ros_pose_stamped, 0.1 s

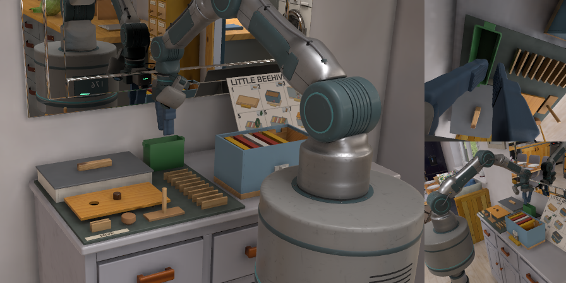R 719 51 138, -2 -1 -100, -100 0 2, 14. Base. Camera -911 869 748, 81 -48 -33, -50 -86 3
pose: {position: {x: 0.7187, y: 0.0509, z: 0.1376}, orientation: {x: 0.708, y: -0.707, z: -0.004, w: 0.009}}
gripper: {position: 0.0143}
base: {forward: 0.0000, left: 0.0000, turn_left: 0.000}

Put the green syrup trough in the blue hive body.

pose: {position: {x: 0.7192, y: 0.0520, z: 0.1262}, orientation: {x: 0.710, y: -0.704, z: -0.002, w: 0.003}}
base: {forward: 0.0001, left: 0.0002, turn_left: 0.000}
